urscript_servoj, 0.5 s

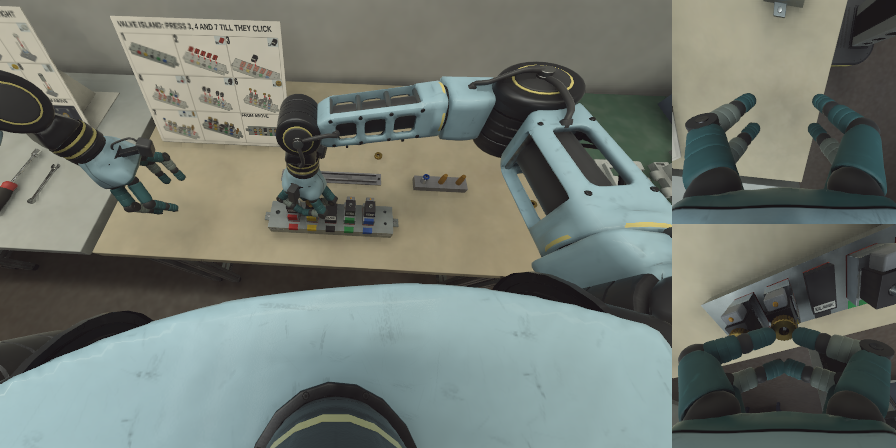R joints 85 14 -96 100 -88 80 24, 356 42 95, -14 7 -99, -47 -88 0, 13, tips 19 -15 109, 19 15 108, -19 6 108, -19 -6 108. L joints 100 87 -100 119 101 -83 31, 387 322 166, 0 -22 -98, -100 2 0, 58, tips 19 37 131, 19 -37 131, -19 -36 131, -19 37 131. Torso joints 711. Base. Camera 110 -4 567, 39 -4 -92, -9 -100 0
servoj([1.4762, 0.2468, -1.6791, 1.7530, -1.5425, 1.3933, 0.4173]) # right
rq_move(224) # right
set_thumb([0.019, -0.015, 0.109]) # right
set_index([0.019, 0.015, 0.108]) # right
set_middle([-0.019, 0.006, 0.108]) # right
set_ring([-0.019, -0.006, 0.108]) # right
servoj([1.7537, 1.5102, -1.7511, 2.0818, 1.7645, -1.4503, 0.5374]) # left
rq_move(123) # left
set_thumb([0.019, 0.037, 0.131]) # left
set_index([0.019, -0.037, 0.131]) # left
set_middle([-0.019, -0.036, 0.131]) # left
set_ring([-0.019, 0.037, 0.131]) # left
set_torso([0.711])
set_base([0.000, 0.000, 0.0000])

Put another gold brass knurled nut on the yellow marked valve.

servoj([1.4687, 0.2781, -1.6992, 1.8055, -1.6729, 1.2870, 1.3770]) # right
rq_move(255) # right
set_thumb([0.019, -0.012, 0.108]) # right
set_index([0.019, 0.009, 0.104]) # right
set_middle([-0.019, 0.003, 0.106]) # right
set_ring([-0.019, -0.002, 0.105]) # right
servoj([1.7446, 1.5080, -1.7593, 2.0806, 1.7560, -1.4360, 0.5357]) # left
rq_move(122) # left
set_torso([0.717])
set_base([0.000, 0.000, -0.0003])
